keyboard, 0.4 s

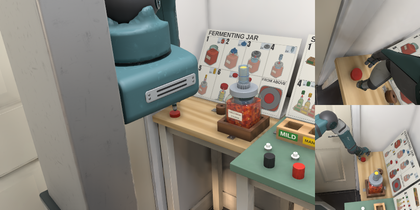R 13 578 1230, 0 100 1, 15 -1 99, 58, tips 15 10 125, 24 83 125, 6 84 126. Base. Camera 635, -4 43 90, 99 10 0

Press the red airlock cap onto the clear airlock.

> a5 f12 w3
